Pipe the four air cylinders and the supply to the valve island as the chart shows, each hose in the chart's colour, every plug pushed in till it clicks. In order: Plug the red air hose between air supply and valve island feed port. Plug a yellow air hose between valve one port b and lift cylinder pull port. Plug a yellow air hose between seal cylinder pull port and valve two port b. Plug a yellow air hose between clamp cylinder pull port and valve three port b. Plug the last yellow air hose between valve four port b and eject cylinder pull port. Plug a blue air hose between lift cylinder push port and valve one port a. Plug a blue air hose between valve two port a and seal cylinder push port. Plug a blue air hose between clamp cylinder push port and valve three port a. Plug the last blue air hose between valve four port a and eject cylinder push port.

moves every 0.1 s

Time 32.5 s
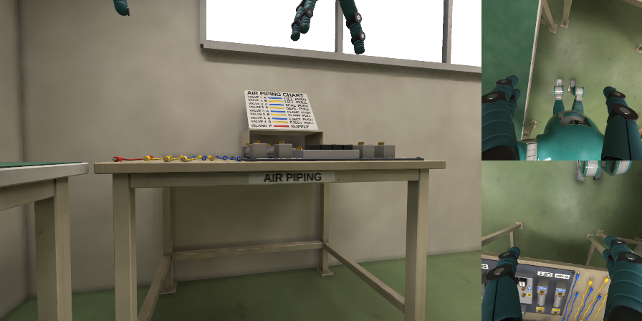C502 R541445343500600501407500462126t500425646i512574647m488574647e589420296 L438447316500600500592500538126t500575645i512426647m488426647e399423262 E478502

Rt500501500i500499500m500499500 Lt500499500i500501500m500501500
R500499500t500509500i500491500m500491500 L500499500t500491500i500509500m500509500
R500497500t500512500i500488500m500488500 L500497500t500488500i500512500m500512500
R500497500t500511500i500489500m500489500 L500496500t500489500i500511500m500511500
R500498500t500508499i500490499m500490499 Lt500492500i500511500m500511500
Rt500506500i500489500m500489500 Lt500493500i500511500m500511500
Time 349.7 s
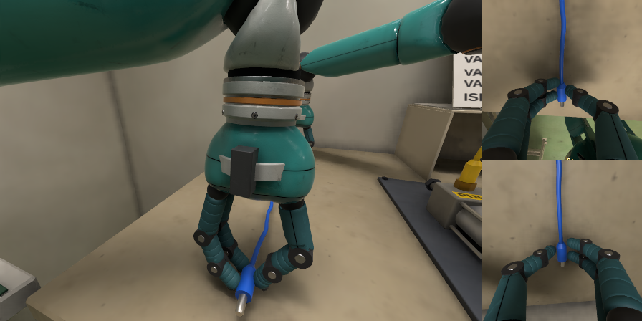C520 R538546390500600508407497537016t500482645i512515646m488515647e577478323 L500544286495600494594503465008t500513645i512489646m488487646e431494271 E475520

Rt500504500i500495500m500495500
Ri500495500m500495500
Rt500499500i500495500m500500499
Rt500504498i500497498m500495498
Rt500516493i500489495m500487494
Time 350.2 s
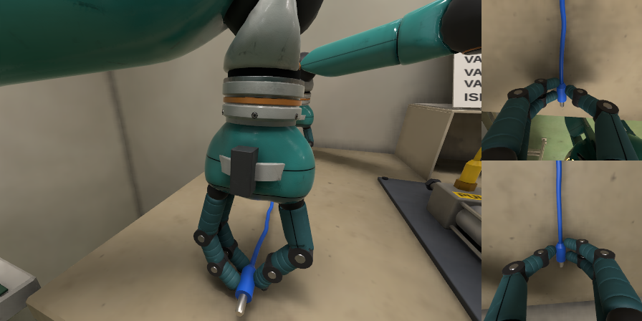C520 R538546390500600508407497537012t500483645i512511647m488513647e577478323 L500544286495600494594503465008t500513645i512489646m488487646e431494271 E475520

Rt500527487i500482491m500479491
Rt500529484i500479489m500477489 L500500500
hold
Rt500525487i500480491m500479490
Rt500519491i500485493m500483493
hold
R500499500 L500499500501500500500
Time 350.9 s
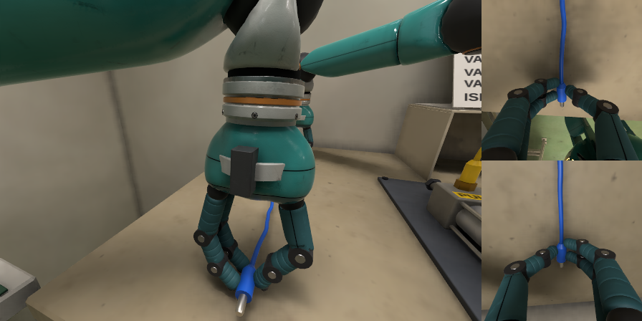C520 R538546390500600508407497537008t500486644i512511646m488512646e577478323 L500544286495600494594503465008t500513645i512489646m488487646e431494271 E475520

R500496500498501501500t500519491 L500498500502500500500
R500488499496501503500 L499493500505500499500
R500478498494501505500 L496485499508501499500
R501467495493502508500 L492474497511501501500e490479503
R500459492494504511500 L488463496513501503500e489459507
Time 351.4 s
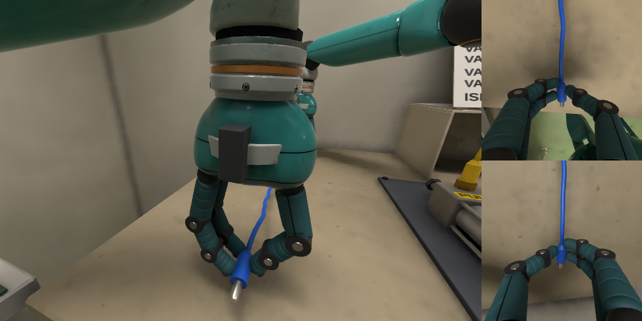C520 R538539389494600501408494539008t500486644i512510646m488512646e577475323 L499539286496600503593505465008t500513645i512489646m488487646e428490271 E475520

R500454489494505513500 L485454496513502505500e489443508
R500452487494506514500t500520490i500484493m500482492e520482493 L483450495513502506500e490431504
R500450489495506515500t500523488i500482492m500480491e519481493 L483448496514502506500t500478489i500518492m500519492e492432499
R500449491495507515500t500520490i500484493m500482492 L483448499514502505500t500475486i500520490m500521490e492437493
R499452494494507513500 L483451504513502504500t500473484i500522489m500523489e490444488
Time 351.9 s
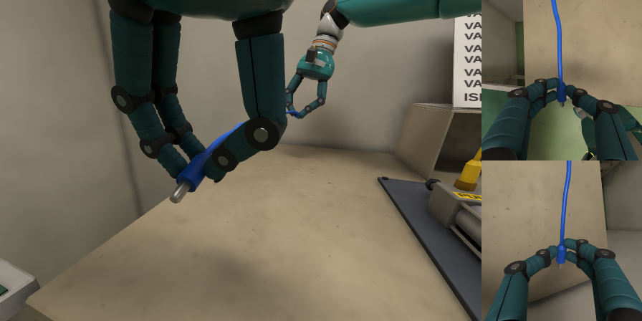C520 R537511383466594493418474551007t500487644i512510646m488512646e587466320 L489511285487594532591525466008t500513644i512489646m488487646e422457272 E475520

R499451498494507512500t500519491i500485493m500483493 L484450511512502503500e487456486
R499451501494508511500 L485450516511502501500t500478489i500518492m500519492e486468485
R498452503494508510500 L485451518511502500500t500481491i500515493m500516493e482475484
R497451504494508510500 L485451519512502500500e484476483
R498452503494509510500 L485451519512502500500e485478483
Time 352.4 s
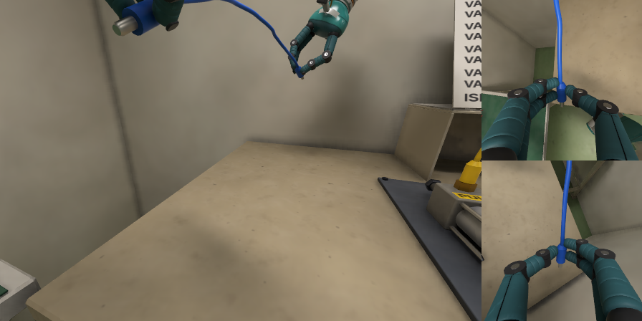C520 R536487383448585490431465563008t500486644i512510646m488512647e585458320 L482487292486585551589533468008t500513644i512489646m488487646e414438263 E475520

R499454503495509510500 L486453519511502500500e486482484
R499456503496508509500 L487456518511502500500
R498464502496506508500 L489464515509501500500
R498477502497504505500 L492476510506501500500
R499485502498502503500 L496486506504501500500
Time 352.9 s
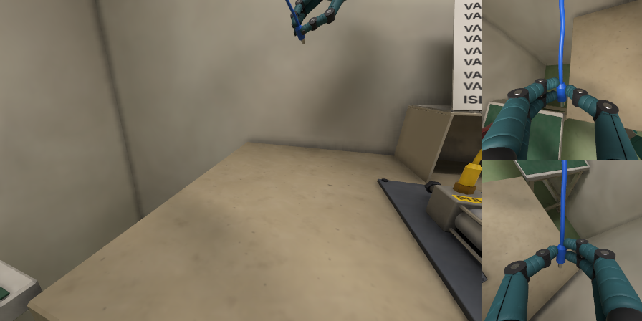C520 R535464384433573491448461576008t500486644i512510646m488512647e579450320 L475464302488574566588539472008t500513644i512489646m488487646e408432256 E475520

L499494502
hold
L500500500
hold
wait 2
L500501500
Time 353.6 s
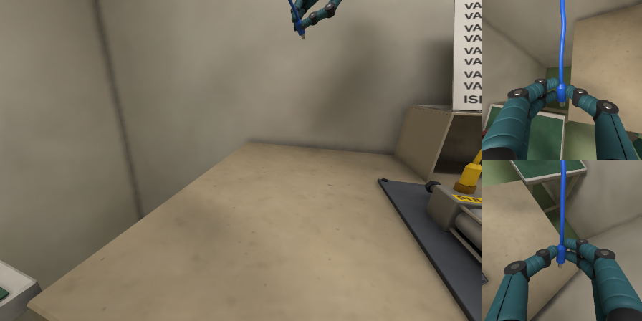C520 R535463384432573491448461576008t500486644i512510646m488512647e577449320 L475463302489573568588539473008t500513645i512489646m488487646e407432255 E475520

hold
hold
hold
B498499498
B494496492
B487492483
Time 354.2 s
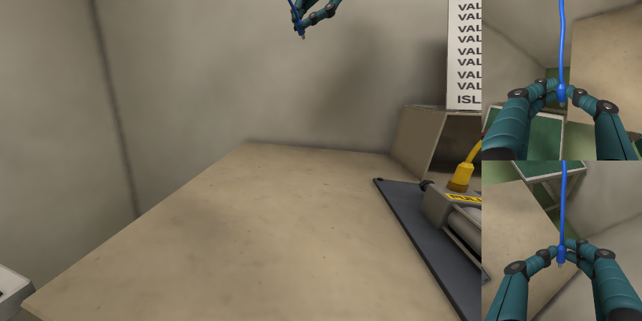C520 R535463384432573491448461576008t500486644i512510646m488512647e576449321 L474463303489573567588539473008t500513644i512489646m488487646e407432255 E475520

L502499499 B480488474
B473485465
B467482456
R501499498 B461478449
B456475443
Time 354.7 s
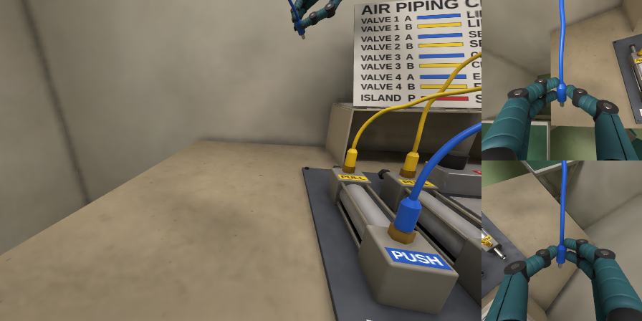C520 R535463384432573491448461576008t500486644i512510646m488512647e573449323 L474463303489573567588539473008t500513644i512489646m488487646e404432254 E475520

B451473436
B446472430
B442470426
B440469423
B438468420
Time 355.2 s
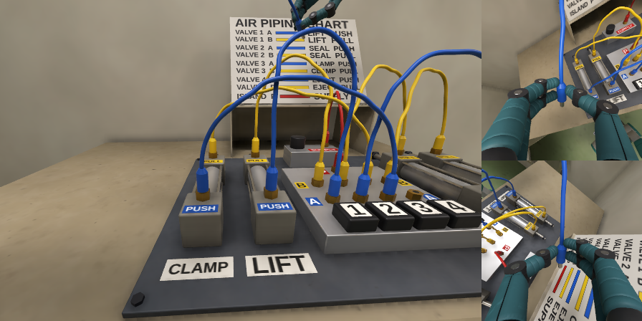C520 R535463384432572491449461576008t500486644i512510646m488512647e570449324 L474463303489573567588539473008t500513644i512489646m488487646e403432254 E475520

B437467419
B436467418
B437467418
L499500499501500500500 B438468419
B440469423
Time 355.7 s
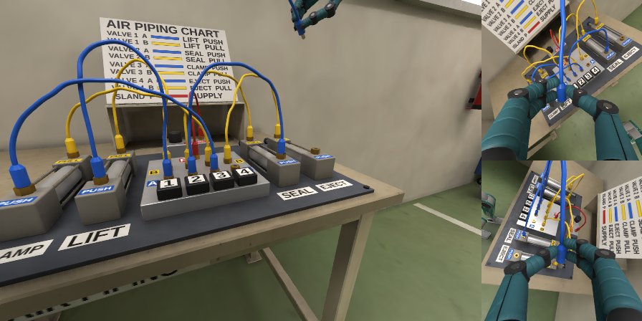C520 R535463384431572491449461576008t500486644i512510646m488512647e570449324 L474463303488573568588539473008t500513644i512489646m488487646e402432254 E475520

B443470426
B447471431
B451473436
L499500500 B455476442
B461479449
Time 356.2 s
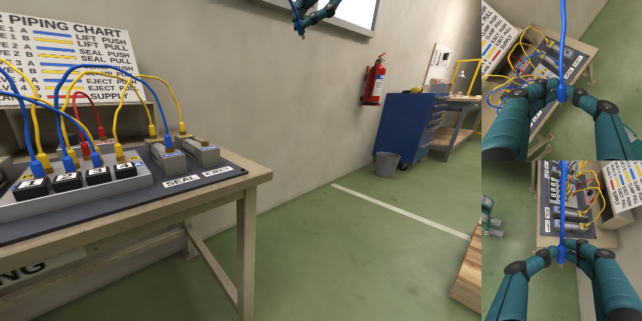C520 R535463384431572491449461576008t500486644i512510646m488512647e573449323 L475463303488573568588540473008t500513644i512489646m488487646e404432255 E475520

B467481457
B474485465
B480488474
B487492482
B494496491
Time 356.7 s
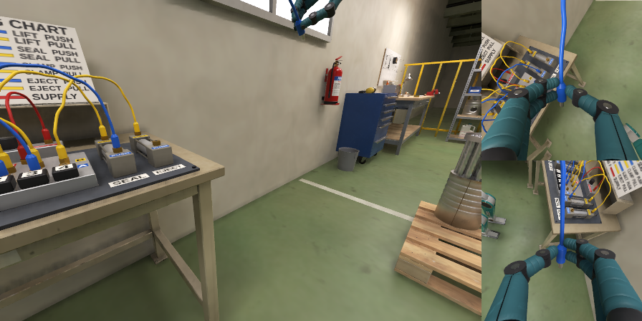C520 R535463384431572491449461576008t500486644i512510646m488512647e576449321 L475463303488572568588540473008t500513644i512489646m488487646e406432255 E475520

hold
hold
hold
hold
hold
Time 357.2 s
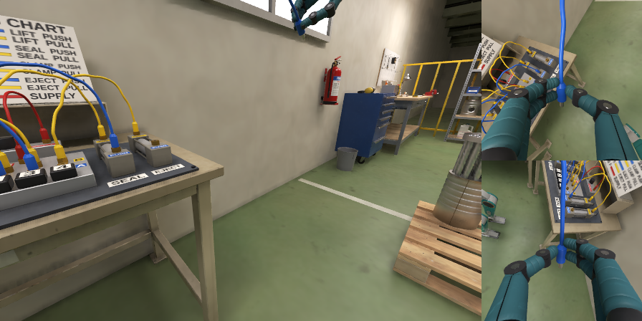C520 R535463384432573491448461576008t500486644i512510646m488512647e577449320 L474463303489572568588539473008t500513644i512489646m488487646e407432255 E475520

hold
hold
R492500499500502501500e507510501 L493500502502499500500e495507500
R483500497499505503500 L484500505504497500500
R470501494498508506500t500520490i500484493m500482492 L471501510506494500500
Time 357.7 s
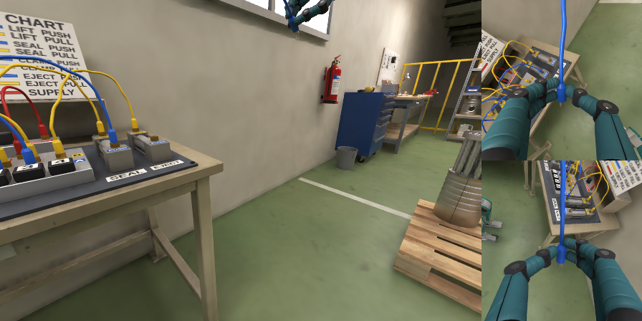C520 R529460384430571494453460579008t500486644i512510646m488512647e580450321 L469460305486570570589540477008t500513644i512489646m488487646e405432255 E475520

R458496491499511510500t500523488i500482491m500480490 L461497513509491500500
R450503489497514510500t500525486i500480490m500478489 L452503515510490500500
R447502489497515511500t500527485i500479489m500477488e518514494 L450502517511490500500
R445502490497515512500e512510496 L448502518512489500500
R445503490497515512500t500526485e506508498 L449502517512489500500
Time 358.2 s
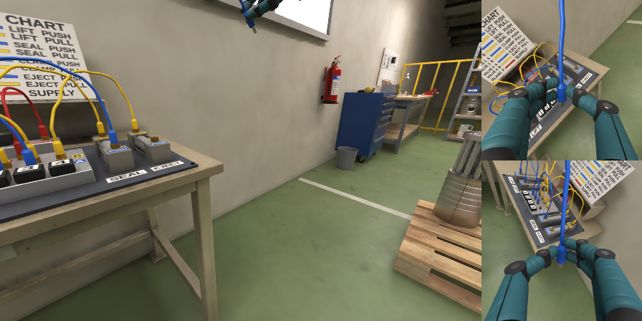C520 R502461379418556511483458589007t500487644i512510646m488512647e590458318 L443461314473555579591542503008t500513644i512489646m488487646e390439245 E475520

R444503489497515511500e501507500 L448502517512489500500
R444501489498515512500 L449500518512489500500
R444504490497515511500 L449503518511489500500t500479489i500517492m500518492e483513481
R445502490497515512500 L450502518512489500500t500481490i500516493m500516493
R450509491497513511500 L458510517511488500500t500479489i500517492m500517492
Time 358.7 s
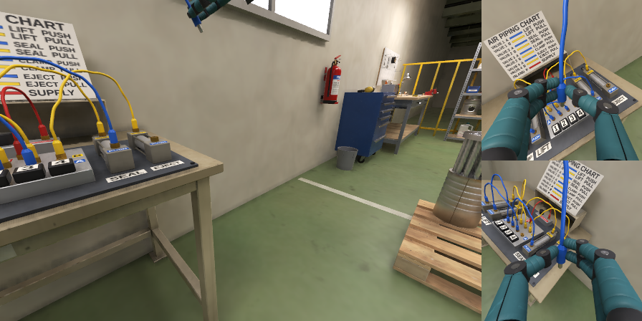C520 R472462375414541532517463591007t500487644i512510646m488512647e586459320 L416462323456538582588538530008t500513644i512489646m488487646e380446234 E475520

R457518493497511510500 L467520518510487499500
R468528498496509509500 L482532519509486497500t500477488i500519491m500520491e506523519
R477538500495507508500 L493544520509485496500t500474486i500521490m500522490e512534529
R482545502494506507500t500523488i500481491m500479490 L500551520508484496500t500473484i500522489m500523489e517553535
R484547503494506507500t500518491i500485493m500483492 L503555519508484495500t500475486i500520490m500521490e523566534
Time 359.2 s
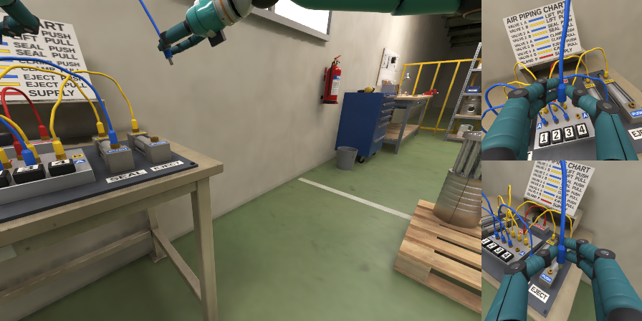C520 R457480374415531542534474590007t500487644i512510646m488512647e578468324 L409483333437529572578526558007t500512644i512489646m488487646e383464245 E475520

R485547503495506507500 L503555519508484495500t500478489i500518492m500518492e529570528
R485545503495505507500 L503553519508484495500t500476487i500520491m500521491e534567522
R485545504495505507500t500520491i500484493m500482492 L501553518507485496500t500478489i500518492m500519492e536564515
R485543505497505507500t500519491 L498549517507488498500t500476486i500520490m500521490e535557507
R484537506499503507500t500520490 L493542515507492501500t500473485i500522489m500523489e528547500
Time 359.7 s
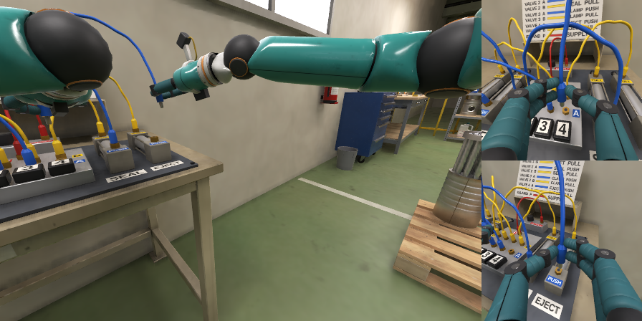C520 R449504377415524547545486588007t500487644i512511646m488512647e569492322 L409510343422525557561511579008t500512644i512489646m488487646e401498255 E475520

R484533508501502507500t500523488i500481491m500480490 L490536513506496504500e521537495
R484529508503501507500t500522489i500482492m500480491 L487531512505498505500e516531492
R485525508503501507500t500522488i500481491 L487525511505500506500e514526491
R489520506503501505500t500518491i500485493m500483492 L489520508504500505500e510519492
R493512504502500503500t500521489i500482492m500481491 L493512505502501503500e506511495
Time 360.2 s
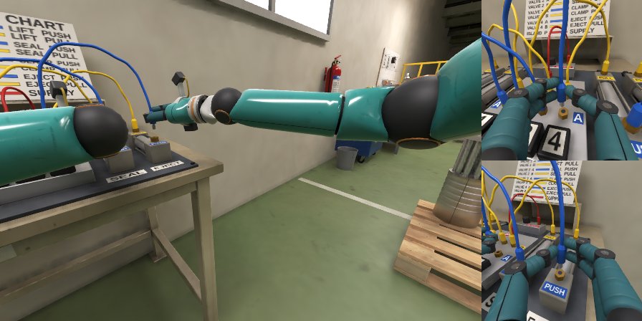C520 R442516380414513549547487587007t500487644i512511646m488512647e559509317 L403523348418514556557509581007t500512644i512489646m488487646e410514252 E475520

R496506501t500520490i500483492 L497505502t500478488i500518491m500519491e502506498
Rt500518491i500484493m500483492 Lt500481491i500516493m500517493
R500501500 L500500500
hold
hold
hold
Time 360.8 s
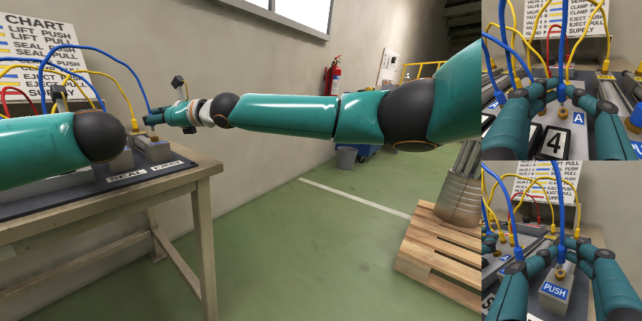C520 R441518381413512548547487587007t500487644i512511646m488512647e557510316 L402524349419513557558509581008t500513645i512489646m488487647e410516251 E475520

R500504501501500501500 L500504501
R500509501502500501500 L501508501e507506499
R500511501 L501510501499500500500e508509497
R500508501501500501500 L501508500e507509497
R501508500 L500508500e506508497
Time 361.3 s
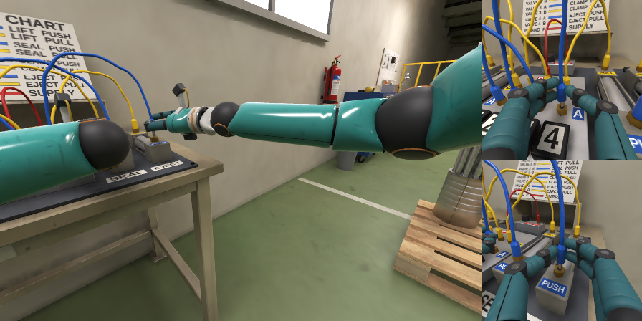C520 R441522381413510548547486587007t500487644i512511646m488512647e556512315 L402528349419514557558510581008t500513645i512489646m488487647e413519250 E475520

R500506500 L500506500e505507498
R500504500 L500504500
hold
Rt500521489i500482491m500480491 Lt500478488i500518491m500519491
R500502501t500524487i500480490m500478490 Lt500475486i500520490m500521490
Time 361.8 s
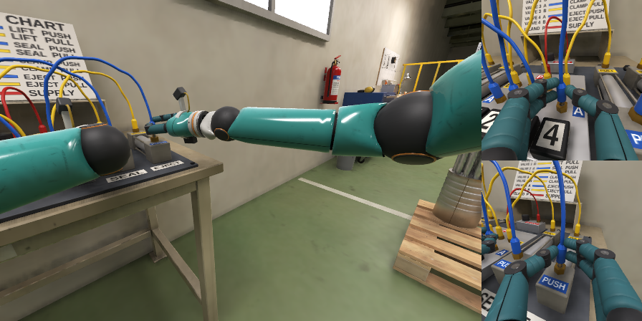C520 R441523381413509548547486587007t500487644i512511646m488512647e556513314 L402529349419513557558510581008t500513644i512489646m488487647e414520250 E475520

Rt500526485i500478489m500476488 L500502500t500473484i500522488m500523488
R501505501499501498500 L500504500499500498500i500522489m500523489
R501508500498501497500 L500507499497500497500e505505498
R501512500498500496500 L500511500496500495500e508508497
R500514501498500495500 L500513500496500495500e508508497
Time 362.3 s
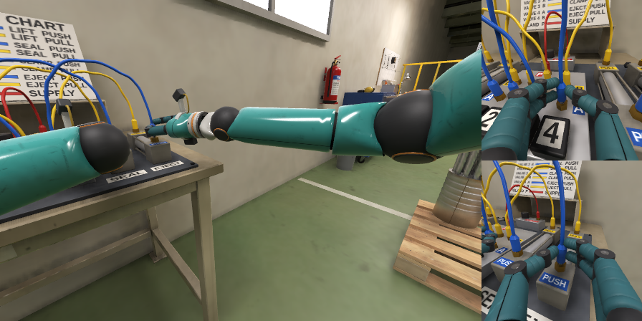C520 R441525381413512549547486587007t500487644i512511646m488512647e556513315 L402531349419518556558510581007t500512644i512489646m488487646e416522249 E475520

R500517501 L500517500496500496500e507508497
R501519501498500497500 L499519500e506508497
R501518501 L499515500e504507497
L499515500
hold
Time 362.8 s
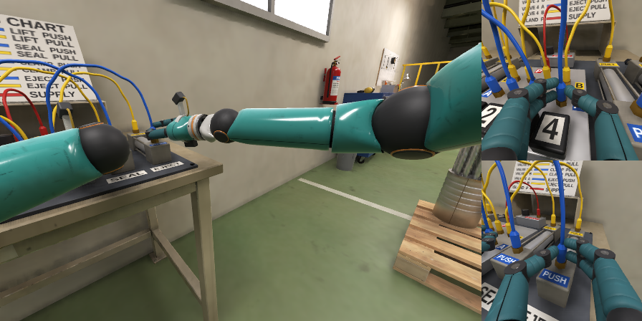C520 R441526381413513548546486587007t500488644i512511646m488512647e555512316 L402532350420519556559510580007t500512644i512488646m488487647e418524249 E475520

hold
R500511502 L499511500
R500506501 L499506500e503504498
R500502501 L499502500e505505498
R500498501 L499498500e505503499
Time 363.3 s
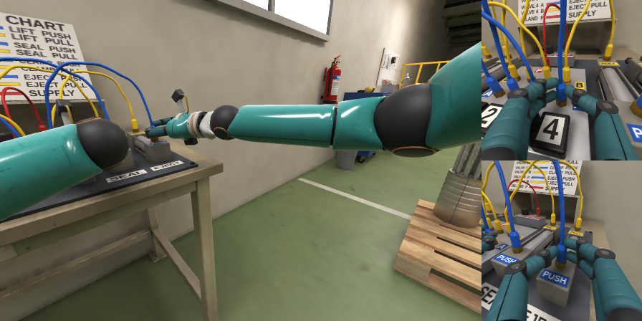C520 R441526381414515548546486587007t500487644i512510646m488512647e556511316 L402532349420521556559511580007t500512644i512488646m488487647e419525248 E475520

L499498500
R500498500
Rt500521490i500482492m500480491 L500498500
hold
Rt500522488i500482491m500480490 Lt500474485
Rt500516492i500488494m500486493 L500499500t500482491i500515493m500516493
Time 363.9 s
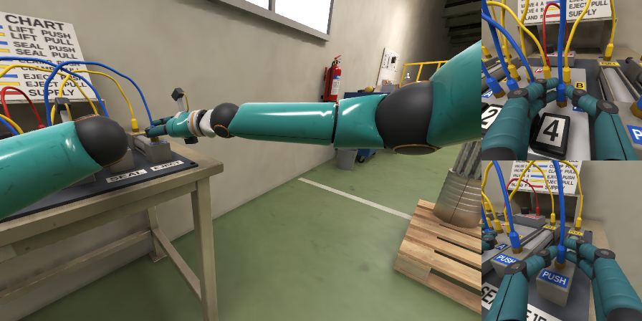C520 R441526381414516548546486587007t500487644i512510646m488512647e557511316 L402532349420522556559511580007t500512644i512488646m488487647e420526247 E475520

Rt500503498i500500498m500498497 Lt500497498i500502498m500503497e505503499
Rt500493501i500508501m500507500 Lt500508501i500493500m500494500
Rt500492501i500509501m500508500 Lt500509502i500492501m500493500
Rt500492501i500509501m500508500 Lt500509502i500491501m500493501
Rt500496501i500505500m500504500 Lt500504501i500496501m500496500
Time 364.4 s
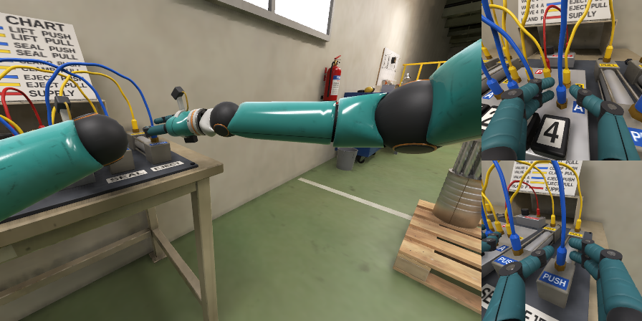C520 R441525381414516548546486587024t500479645i512520647m488520646e557510316 L402531349420522556559510580024t500521646i512480647m488480647e421526247 E475520

Rt500499500i500501500m500501500 Lm500499500
Rt500501500
R500502500t500501500 Lt500499500
Le505504499
L500502500
R502500499 L502501499
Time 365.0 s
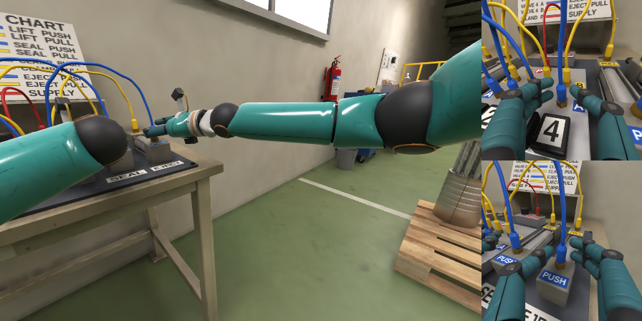C520 R441525381414516548546486588024t500479645i512520646m488520646e556510316 L402532349420522556559511580024t500521646i512480647m488480647e422527247 E475520

R508498496 L507498495
R514495493 L513495490
R520489490 L518489487
R524484488 L521484484
R526476487 L523475483
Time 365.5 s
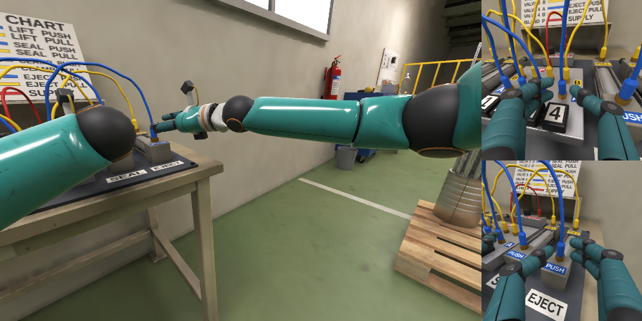C520 R448522377414516548546486587024t500479645i512520646m488520646e566511315 L408528344420522556559510580024t500521646i512480647m488480647e424530245 E475520

R526468487500499499500 L522468482499501501500e501499502
R522465490502498497500 L515464482497505502500e491497500
R517467493503497495500 L506464482495509503500e482496495
R512468495504495493500 L498464483493513504500e475495492
R509468497505494492500 L494464484492515505500e471492491
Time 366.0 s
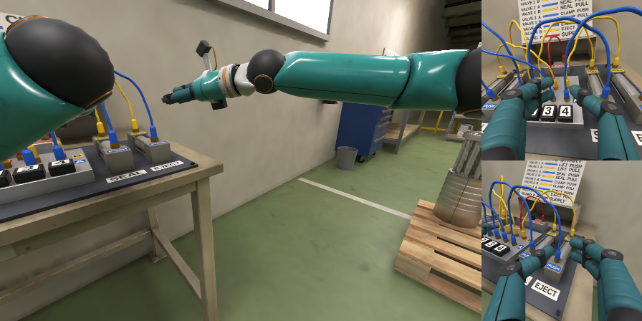C520 R460503372413520546542480589024t500479645i512520646m488520646e580496318 L416508334427524564568518571024t500521646i512480647m488480647e418528243 E475520

R509469498505495491500 L493465485491516505500e470489492
R510469498505495491500 L493463485492517505500e470486493
R510470498505494491500 L493463484492517505500e471484494
R509469498505494491500 L493464484491516505500e473481496
R509468498505495492500 L493464485491516505500e474477497
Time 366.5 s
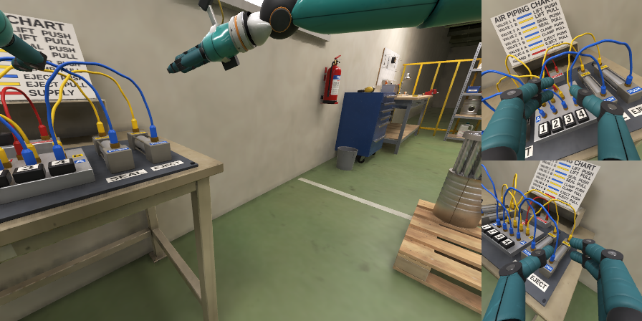C520 R465486371413530540529465589024t500479645i512520646m488520646e586467321 L413489326447529580584535542024t500521646i512480647m488480647e402520240 E475520

R510469498504495492500 L493465486492517505500e470472496
R510469498504495491500 L493464485491517505500e470469496
R509468498505495491500 L493464485491517504500e476469498
R509468498505495491500 L493463485491517504500
R509470498505495492500 L494466486491516505500
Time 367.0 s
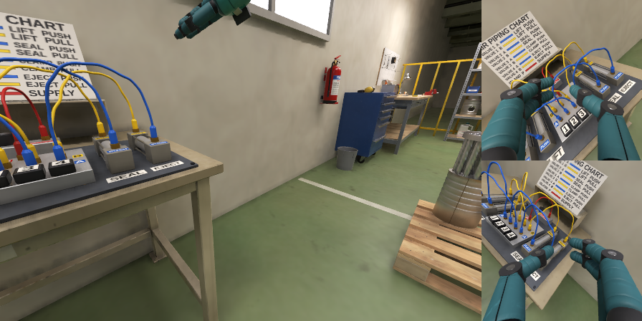C520 R471469370415540535514454588024t500479645i512520646m488520646e588452318 L409470318471539587588547508024t500521646i512480647m488480647e388505238 E475520

R507474498504495493500 L495471488493513504500
R505482499503497495500 L496480492495510502500e487478496
R502491499 L498490496e490485495
R500497500501499499500
L501500500500500500500
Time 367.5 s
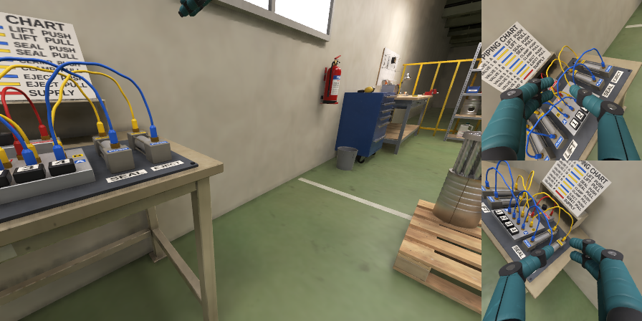C520 R473461369417545533506449586024t500479645i512520646m488520646e587449318 L408461314482545587586551492024t500521646i512480647m488480647e383495237 E475520

R500500501
L500500500
hold
hold
hold
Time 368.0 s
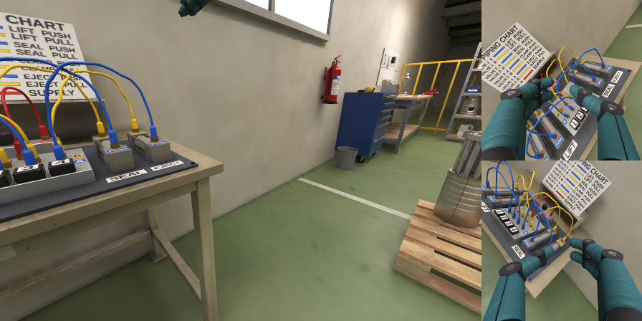C520 R473461369417545532506449586024t500479645i512520646m488520646e587449318 L408461314482545588586551492024t500521646i512480647m488480647e383495237 E475520

hold
hold
hold
hold
hold
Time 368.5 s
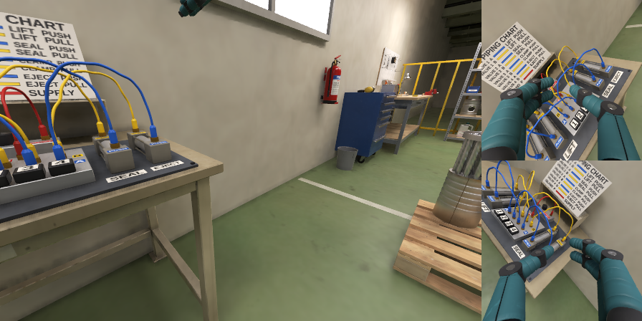C520 R473461369417545532506449586024t500479645i512520646m488520646e587449318 L408461314482545588586551492024t500521646i512480647m488480647e383495237 E475520

done
